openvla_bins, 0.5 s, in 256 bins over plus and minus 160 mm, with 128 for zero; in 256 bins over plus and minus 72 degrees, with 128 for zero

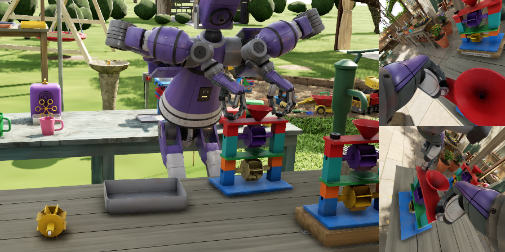R 137 -39 1765, -3 97 25, 93 12 -33, 19, tips 15 29 124, 24 63 126, 6 62 125, -10 43 56. L 304 -50 1831, -4 97 25, -96 -11 27, 19, tips 16 -29 124, 23 -62 125, 6 -63 125, -11 -43 56. Base. Camera 665, 4 -97 -25

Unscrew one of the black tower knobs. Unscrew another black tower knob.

128 129 128 128 128 128 11 128 128 128 128 128 128 128 128 128 128 128 128 128 128 128 128 128 128 10 128 128 128 128 128 128 128 127 129 128 128 128 128 128 128
